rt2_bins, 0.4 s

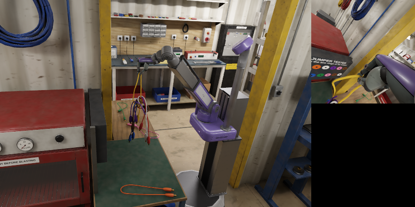R 670 126 661, 23 -20 -95, 71 -63 31, 0, tips 16 42 122, 24 51 120, 7 51 124, -8 29 64, -17 31 56. Base. Camera 996 1495 1157, -28 -85 -45, -96 28 8

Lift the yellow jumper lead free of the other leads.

0 128 128 91 128 127 128 255 129 129 128 128 128 128 128 128 128 128 128 128 128 128 128 128 128 128
